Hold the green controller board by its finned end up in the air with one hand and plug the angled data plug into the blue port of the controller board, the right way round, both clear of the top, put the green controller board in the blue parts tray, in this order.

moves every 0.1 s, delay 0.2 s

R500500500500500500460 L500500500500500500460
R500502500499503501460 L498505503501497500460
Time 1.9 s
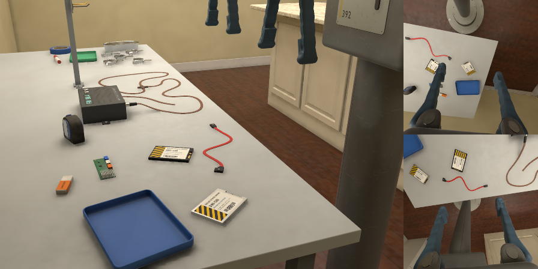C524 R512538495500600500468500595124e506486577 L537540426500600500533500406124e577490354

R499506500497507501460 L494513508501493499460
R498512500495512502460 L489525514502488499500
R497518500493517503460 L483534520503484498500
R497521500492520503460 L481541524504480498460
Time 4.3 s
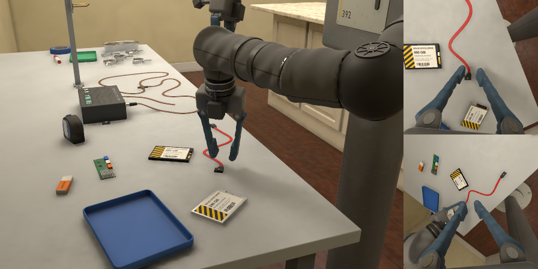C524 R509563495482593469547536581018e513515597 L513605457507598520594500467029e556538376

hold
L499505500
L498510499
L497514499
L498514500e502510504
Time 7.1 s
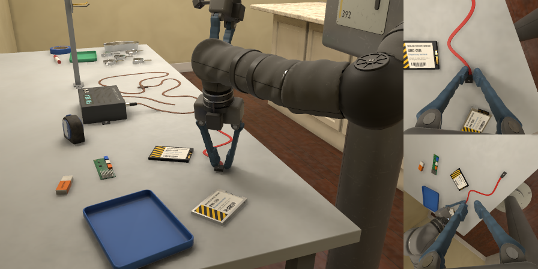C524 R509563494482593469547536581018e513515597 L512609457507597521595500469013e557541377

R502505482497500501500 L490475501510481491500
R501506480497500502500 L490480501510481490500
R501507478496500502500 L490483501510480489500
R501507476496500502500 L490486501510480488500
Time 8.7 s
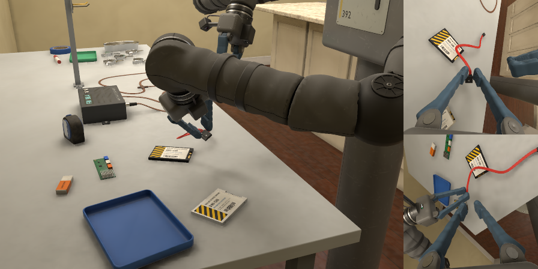C524 R510570467475586456543551574018e505527576 L500588458520573565579448534013e561548377

R497510477496500502500 L490491501508486482500
R495512479 L491491501507488482500
R492514483497500502500 L492492500506489484500
R490514487 L493493500505491487500
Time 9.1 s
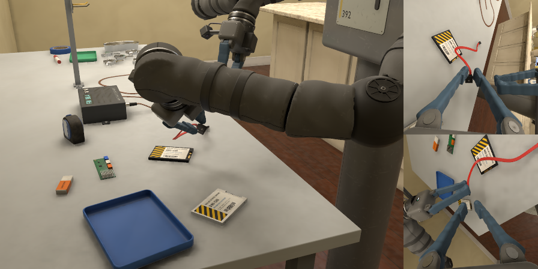C524 R509573460473584452542555572018e505530570 L496585459522563575561432540013e560550380

R489514492 L495495501504494490500
R489511495 L497497501503496494500
R491509497
hold
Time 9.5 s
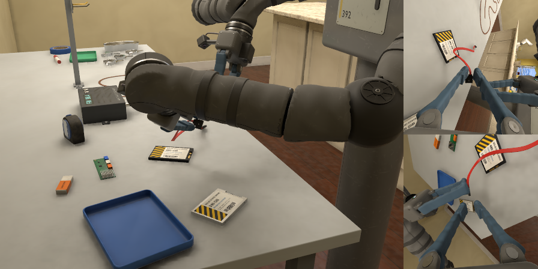C524 R507578455471582451541557571018e505534568 L494583459523555580545421541013e559550382

hold
R499501500
hold
hold
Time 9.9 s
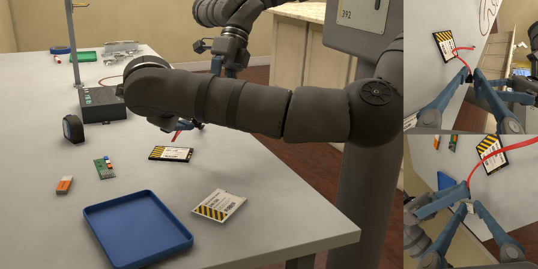C524 R505580454471582450541557571018e505535568 L494582459523553582542419541013e559551382

hold
hold
hold
hold
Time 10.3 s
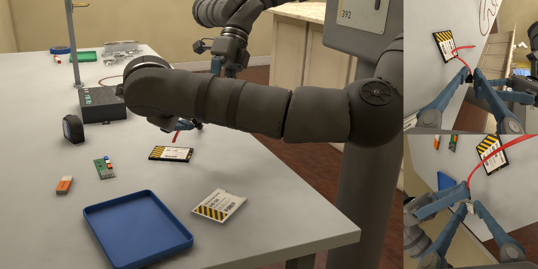C524 R504580454471582450541557571018e505535568 L494582459523553582542419541013e559551382

hold
hold
hold
hold
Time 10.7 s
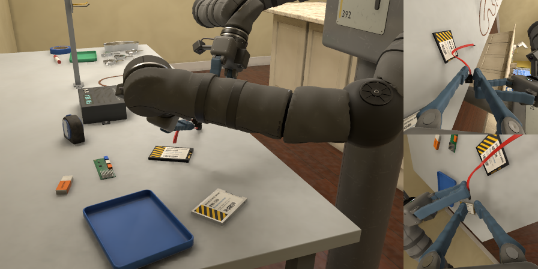C524 R504580454471582450541557571018e505535568 L494582459523553582542419541013e559551382

hold
hold
hold
R497505498
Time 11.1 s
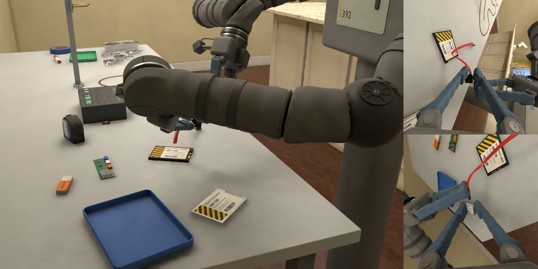C524 R504580454471582450541557571018e505535568 L494582459523553582542419541013e559551382

R494509497500500499500
R492512496
R491510497
R492507498
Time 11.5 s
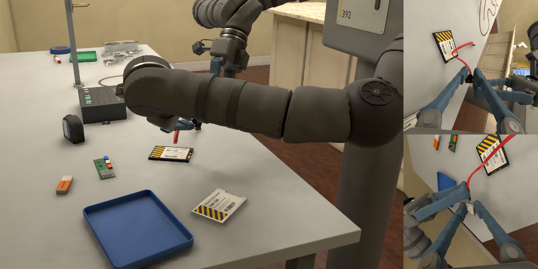C524 R504581454471582450541557571018e506536568 L494582459523553582542419541013e559551382

R493505500
hold
hold
hold
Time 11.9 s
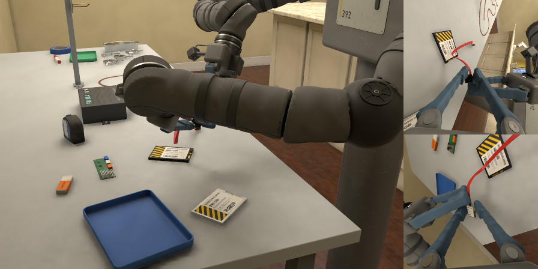C524 R501584453472582450541557571018e506537568 L494582459523553582542419541013e559551382

R500500500500500500482
hold
hold
R500500500
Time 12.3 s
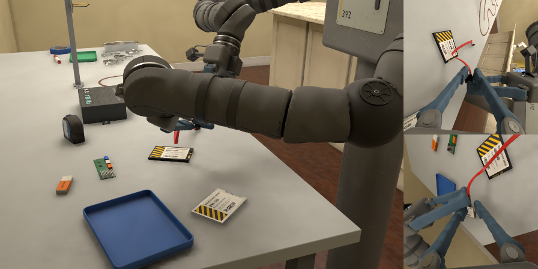C524 R501584453472582450541557571018e506537568 L494582459523553582542419541013e559551382

hold
hold
hold
hold
